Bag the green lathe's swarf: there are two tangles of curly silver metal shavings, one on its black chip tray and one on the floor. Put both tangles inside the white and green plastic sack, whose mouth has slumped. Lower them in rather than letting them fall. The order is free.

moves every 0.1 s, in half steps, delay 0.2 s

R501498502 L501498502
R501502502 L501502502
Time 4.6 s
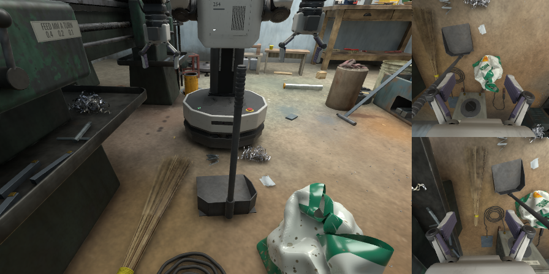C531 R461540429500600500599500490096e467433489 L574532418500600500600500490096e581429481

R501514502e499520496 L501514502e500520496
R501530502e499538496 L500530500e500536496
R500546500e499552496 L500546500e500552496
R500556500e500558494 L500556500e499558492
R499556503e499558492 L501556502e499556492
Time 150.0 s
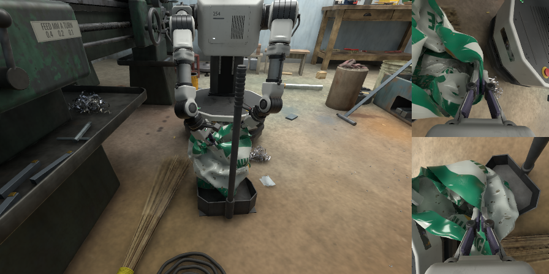C531 R509621428552585508452538421001e477511469 L540614458460575553543465583002e569500459

hold
hold
hold
hold
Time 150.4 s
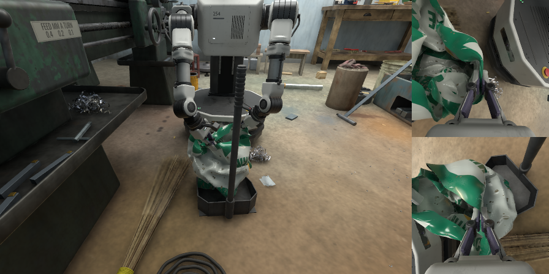C531 R509621427552585509452538421001e477511469 L540614458460575553543465583002e569500459

hold
R496498500 L500498500498500501500
R490496497498502501500
R488494496 L501498502
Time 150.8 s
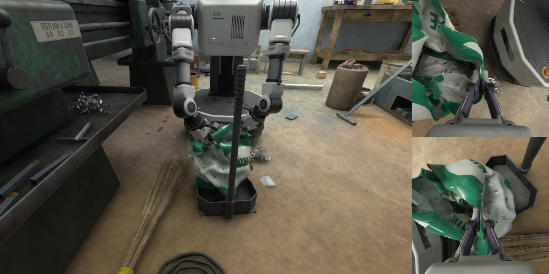C531 R509621427552585509452538421001e477511469 L540614458460575553543465583002e569500459

R488492496498504501500 L501498502499502503500
R488492496
R488494496500504500500
R488494496 L501498502498500501500
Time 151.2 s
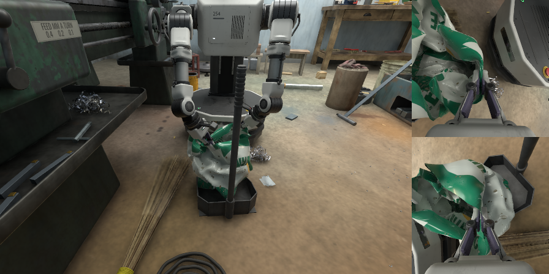C531 R507620426552585507450537422001e476510469 L540613458459575552544466583002e569500459

R490494495498504501500
R490494495 L503498501498502501500
R490494497498504501500 L503498501498502501500
R489494498
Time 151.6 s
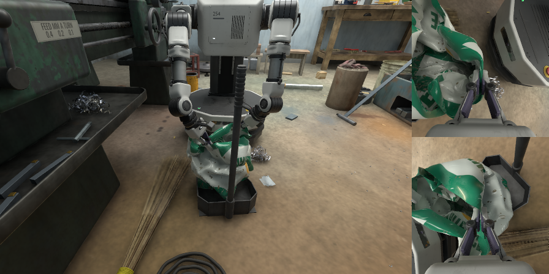C531 R505619425552585505448536422001e474509469 L540613458459575552545467583002e569500459

R488494496498504501500 L501498502499500503500
R488494496 L501498502499502503500
R488494496
R488492496498502501500 L501498502498502501500
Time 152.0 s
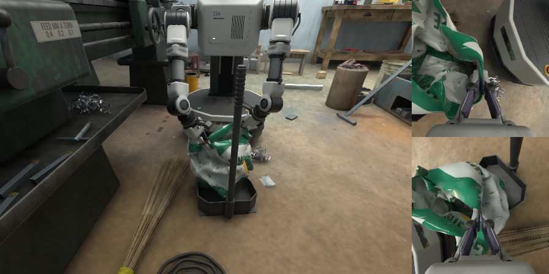C531 R503618424552586503447535423001e473508469 L540613458459575551546468583002e569499459

R487492494498504501500
R490492495 L501498502498500501500
R490494495500504500500 L501498502498500501500
R490494497
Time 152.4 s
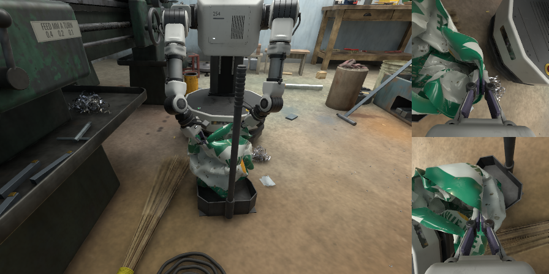C531 R500617423551586502445535424001e471507469 L540613458459576551546469583002e569499459

R488494496498504501500 L500498500498502501500
R488494496
R488494496 L500498500499502503500
R490494497499502503500
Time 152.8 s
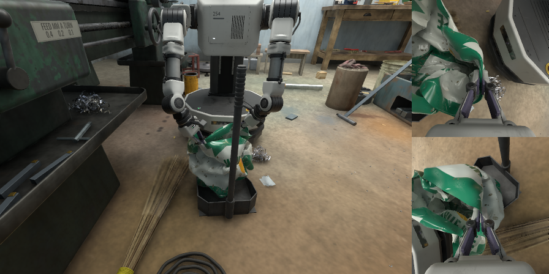C531 R498617422551586500443534425001e470506469 L540613458459576551547470583002e569499459

R490494497499504503500 L503498501499500503500
R490494495 L503498501496500501500
R487494494500504500500
R488492496 L501498502498502501500
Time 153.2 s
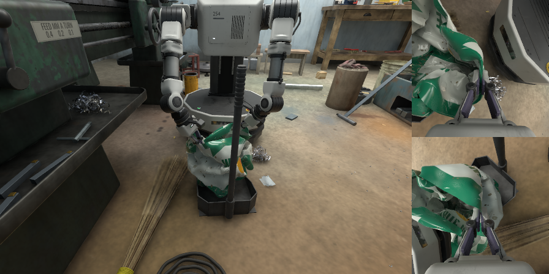C531 R496616421550586499442533426001e469505469 L541613458458576550548472583002e569499459

R489494498498504501500
R490494495
R492494496 L501498502498500501500
L501498502497502503500
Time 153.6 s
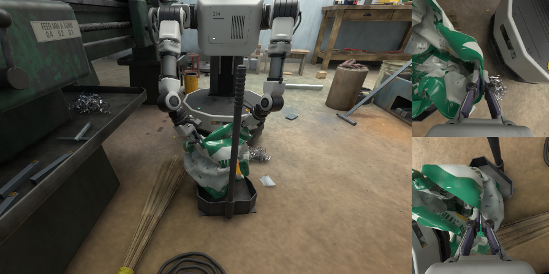C531 R494615420550586497440533427000e468504469 L541613458459576550549472583002e569498459

hold
L503498501497502503500
L503498501496502501500
L503496501496502501500
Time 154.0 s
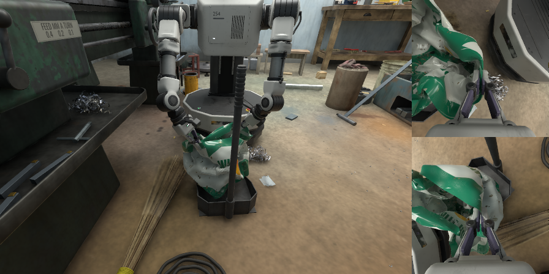C531 R493615420550586497440533427001e467504469 L541613458458576549550475583002e569498459

L501498502496502501500
L501498502497502503500
L501498502497504503500
hold
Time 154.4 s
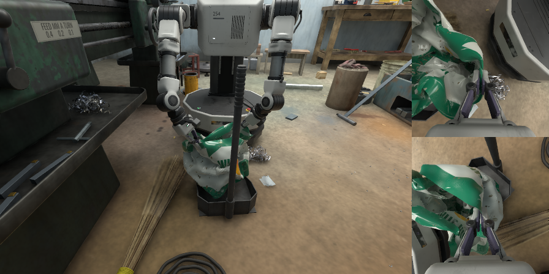C531 R493615420550586497440533427001e467504469 L541613458458577548552477582002e570497459

L501498504497502503500
L501498504497502503500
L503498503497502503500
L503498501496502501500
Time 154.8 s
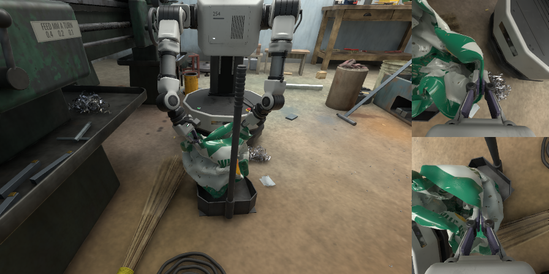C531 R493615420550586497440533427001e467504469 L541613459457577547553479582002e570497459

L503498501496502501500
L500498500496502501500
L501498502497502503500
L501498502497502503500
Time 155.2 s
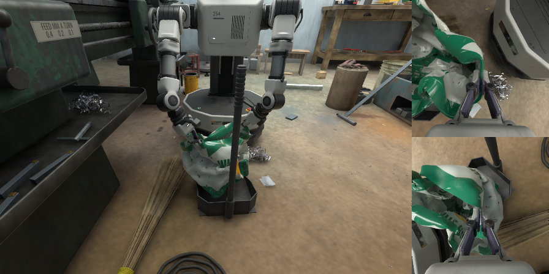C531 R493615420550586497440533427001e467504469 L542613459457578546555482582002e570496459

L503498501497502503500
L503498501496504501500
hold
L501498502496502501500
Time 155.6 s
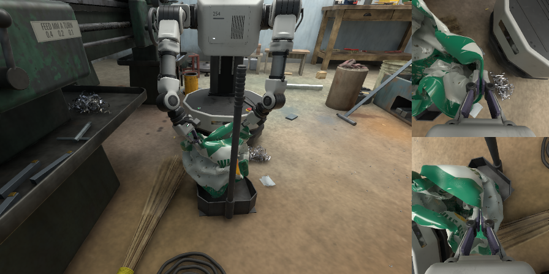C531 R493615420550586497440533427001e467504469 L542613459456578545557485581002e570496459

L503498501497502503500
L503496501497502503500
L503496501497502503500
hold
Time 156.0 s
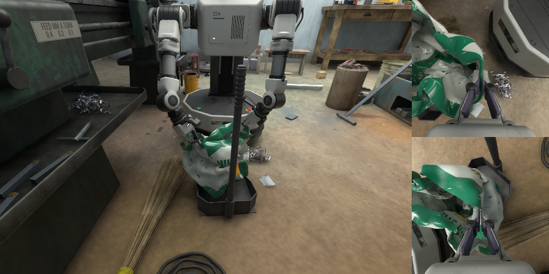C531 R493615420550586497440533427001e467504469 L543613459456578545558487580002e571495459

L501498502497502503500
hold
L503498501496504501500
L503498501496504501500
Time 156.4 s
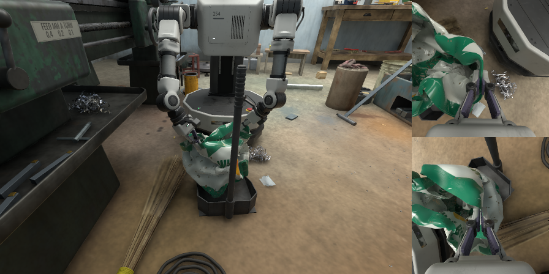C531 R493615420550586497440533427001e467504469 L543613459455578544559489580002e571495459

hold
L501498502497502503500
L501498502497502503500
L501498502497502503500
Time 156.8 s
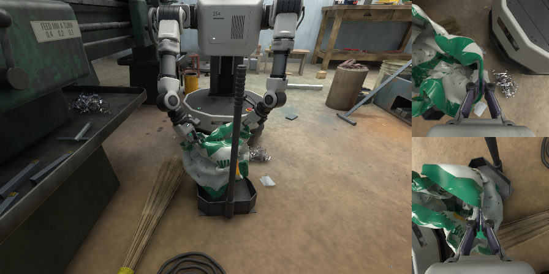C531 R493615420550586497440533427001e467504469 L543613459455578543561491579002e571495459

L501498502497502503500
L503498501
L503498501496502501500
L503498501496502501500
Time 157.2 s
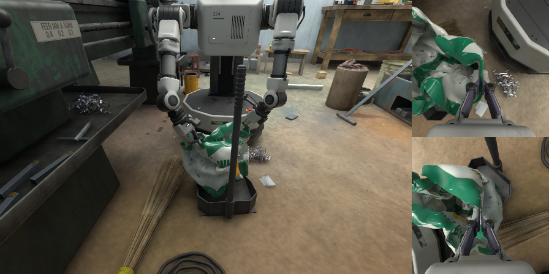C531 R493615420550586497440533427001e467504469 L543613459454578542562494578002e572494459

L501498504497504503500
hold
L501498502497502503500
hold
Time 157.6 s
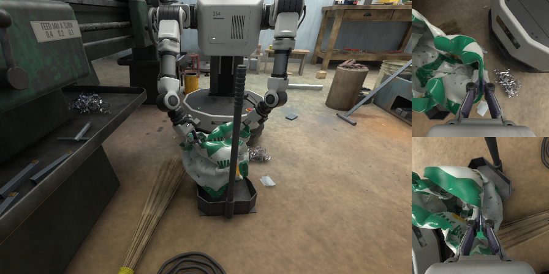C531 R493615420550586497440533427001e467504469 L544612460454578542564496577002e572494459

L503498501496502501500
L503498501496502501500
L503498501497502503500
L501496502497502503500
